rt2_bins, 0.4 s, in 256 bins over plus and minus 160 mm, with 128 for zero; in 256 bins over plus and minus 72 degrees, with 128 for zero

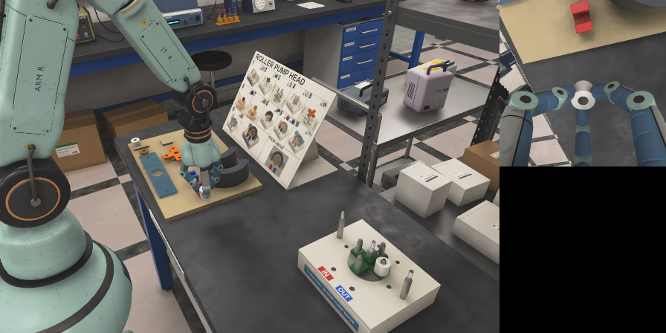R 332 -38 104, 0 1 -100, 49 -87 -1, 21, tips 0 -18 146, 17 9 146, -16 9 146. Base. Camera -112 -650 691, 58 58 -58, 70 -72 -3

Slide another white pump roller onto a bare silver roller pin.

0 150 58 144 128 128 127 243 128 128 128 128 128 128 128 128 128 128 128 128
